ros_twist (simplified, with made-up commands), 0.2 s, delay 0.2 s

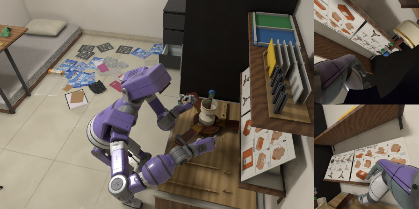R 523 -154 1185, 18 81 -56, 91 7 40, 32, tips 15 15 124, 15 79 126, 6 43 74, -10 40 66. L 374 164 1167, -4 94 34, -96 5 -26, 11, tips 17 -28 106, 17 -65 108, 7 -44 74, -10 -40 66. Base. Camera 454 -946 2181, -17 69 -71, 97 23 -1

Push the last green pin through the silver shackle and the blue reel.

finished: true
